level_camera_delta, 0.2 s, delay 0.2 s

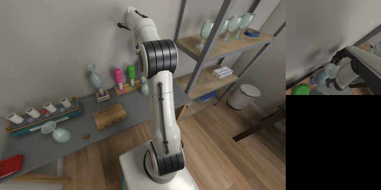R 1 441 802, 1 100 -2, 57 1 82, 67, tips 22 21 176, 34 108 178, 9 112 178, -14 60 80, -31 59 72. Base. Camera 763, 0 76 65, 100 0 0

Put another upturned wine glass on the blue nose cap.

R500501500500500500506t500497500i500504500m500504500r500500500l501500501 B500500500
